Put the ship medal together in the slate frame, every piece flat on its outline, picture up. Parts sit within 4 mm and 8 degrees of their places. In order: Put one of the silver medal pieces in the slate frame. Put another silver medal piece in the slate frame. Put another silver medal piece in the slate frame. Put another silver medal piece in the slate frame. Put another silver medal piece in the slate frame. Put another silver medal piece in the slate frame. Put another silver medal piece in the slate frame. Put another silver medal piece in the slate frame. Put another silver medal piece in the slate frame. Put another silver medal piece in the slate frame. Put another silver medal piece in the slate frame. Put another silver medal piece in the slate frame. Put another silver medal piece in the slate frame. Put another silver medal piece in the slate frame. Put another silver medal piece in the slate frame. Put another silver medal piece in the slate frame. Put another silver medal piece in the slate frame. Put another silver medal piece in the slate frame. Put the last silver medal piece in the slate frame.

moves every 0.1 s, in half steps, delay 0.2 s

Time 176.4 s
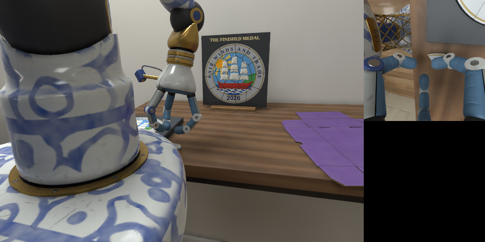C517 R492545387478596480571530564028t500478633i519511633m481511632e466419373

R484532461e500508512
R490532476
R498532489
R502528500
R501522504
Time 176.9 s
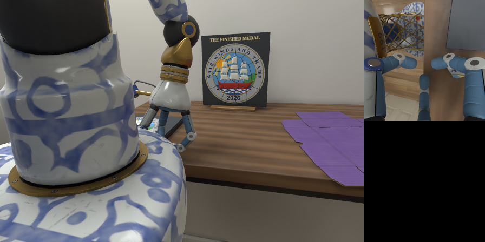C517 R488553378478596480571530564028t500478633i519511633m481511632e467421375

R502512511
R507504517
R512500526
R517500533i500501500
R524500537
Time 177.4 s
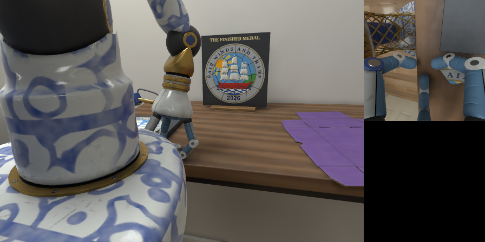C517 R489557381478595480571530564028t500478633i519510632m481511632e469424380

R534500540
R538500541
R537500535
hold
R502498500
